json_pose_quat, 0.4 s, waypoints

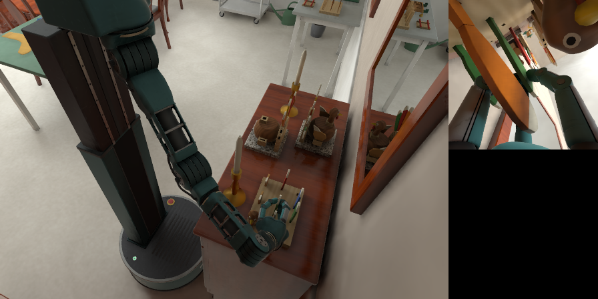R 551 -17 112, -3 98 -18, -48 14 87, 1, tips 0 -6 150, 11 7 153, -6 3 151. Base. Camera 546 -511 899, -24 61 -76, 92 40 3
{"arm": {"position": [0.551, -0.017, 0.112], "rotation": [0.146, -0.199, 0.741, 0.625], "gripper": 0.001, "thumb": [0.000, -0.006, 0.150], "index": [0.011, 0.007, 0.153], "middle": [-0.006, 0.003, 0.151]}, "base": [0.000, 0.000, 0.000]}

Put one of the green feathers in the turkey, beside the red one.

{"arm": {"position": [0.555, -0.023, 0.209], "rotation": [0.226, -0.274, 0.751, 0.557], "gripper": 0.035, "thumb": [0.000, 0.017, 0.133], "index": [-0.026, -0.015, 0.119], "middle": [0.026, -0.016, 0.120]}}
